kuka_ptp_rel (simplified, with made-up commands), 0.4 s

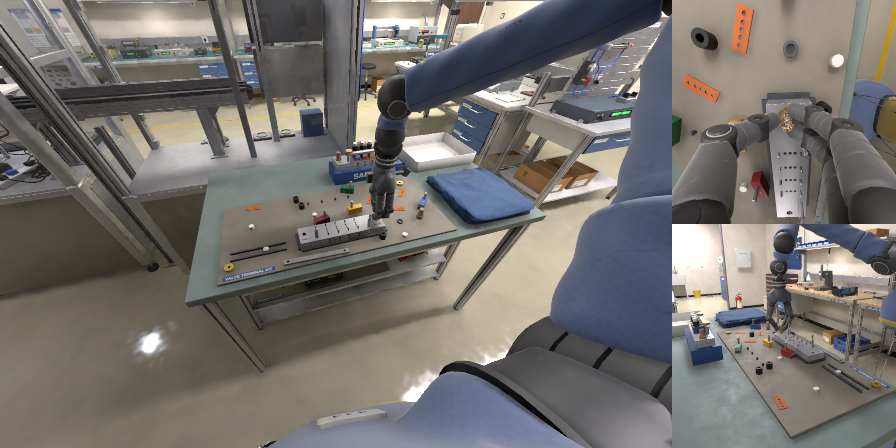R joints -45 133 35 121 -59 15 -17, 646 -357 75, 0 0 -100, -99 15 0, 8, tips 0 -17 176, 15 13 178, -15 15 178. Torso joints 597. Base. Head -19 44. Camera 133 -33 587, 68 -23 -70, -33 -95 0

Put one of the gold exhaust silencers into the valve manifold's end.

PTP_REL {A1 0.06, A2 0.05, A3 0.06, A4 0.12, A5 -0.02, A6 0.02, A7 0.15}
GRIP(16.4)
SET_thumb({thumb_x 0.0, thumb_y -1.6, thumb_z 0.1})
SET_index({index_x 0.0, index_y 2.8, index_z -0.2})
SET_middle({middle_x 0.0, middle_y 3.4, middle_z -0.2})
